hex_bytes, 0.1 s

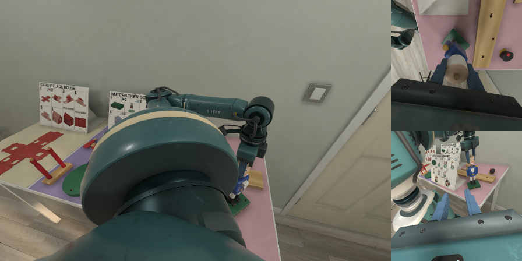R 283 292 -113, -50 26 82, 85 1 52, 34. L 154 387 310, 0 100 1, 46 -1 89, 41. Base. Head 74 37. Camera 618, 0 61 80, 100 0 0

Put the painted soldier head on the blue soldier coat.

800800800800800800B188037FC81C803800810B8B800800800800800
